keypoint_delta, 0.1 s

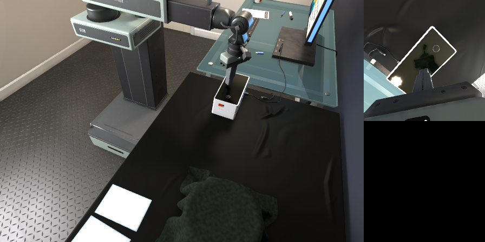R 214 583 752, 0 100 0, -86 0 -52, 0. Camera 689, 1 75 66, 100 -1 0

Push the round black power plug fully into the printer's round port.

R521500501518500514483500487
